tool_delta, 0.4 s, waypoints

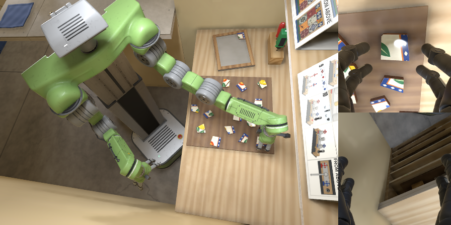R -310 1079 122, 0 100 0, 60 0 80, 126, tips 18 -74 147, 18 74 147, -18 74 147, -18 -74 147. L 282 1116 287, 0 100 0, -25 0 -97, 71, tips 18 45 146, 18 -43 147, -18 -43 147, -18 43 147. Base. Camera 2050, -17 91 39, 98 18 0

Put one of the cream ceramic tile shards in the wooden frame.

R500500500 L500501506500500500499t500497500i500501500m500501500r500499500 B500500500
